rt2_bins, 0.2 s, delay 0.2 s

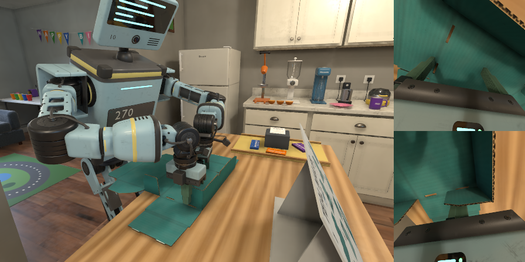R 534 -178 883, 0 1 -100, 100 9 0, 0. L 477 17 865, -1 0 -100, 35 -94 0, 110. Base. Camera 860 -606 1274, -53 79 -30, 83 55 -1

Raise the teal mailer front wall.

0 136 142 125 128 128 128 254 128 128 128 128 128 128 0 128 128 128
